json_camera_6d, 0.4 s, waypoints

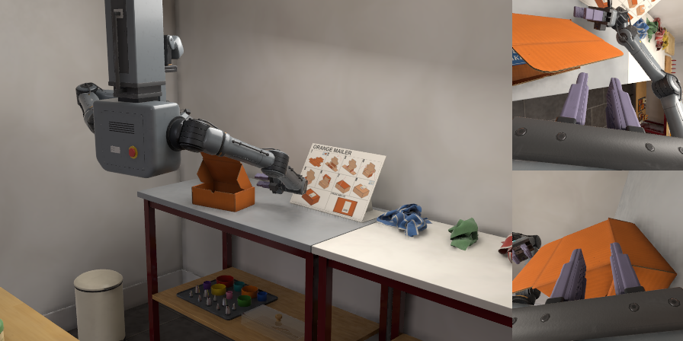R 14 42 2870, -84 -12 53, 21 83 52, 33. L -249 -147 2805, 79 61 -7, 35 -54 -76, 26. Base. Camera 790, 0 -98 -22
{"right": {"position": [0.014, 0.042, 2.870], "rotation": [0.499, -0.549, 0.671, 0.212, 0.828, 0.520], "gripper": 0.033}, "left": {"position": [-0.249, -0.147, 2.805], "rotation": [0.502, -0.578, 0.644, 0.355, -0.542, -0.762], "gripper": 0.026}, "base": [0.000, 0.000, 0.000]}

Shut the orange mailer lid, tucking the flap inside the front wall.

{"right": {"position": [-0.056, 0.035, 2.911], "rotation": [0.391, -0.559, 0.731, 0.210, 0.827, 0.521], "gripper": 0.086}, "left": {"position": [-0.196, -0.131, 2.780], "rotation": [0.511, -0.580, 0.635, 0.353, -0.531, -0.770], "gripper": 0.026}, "base": [0.000, 0.000, 0.000]}
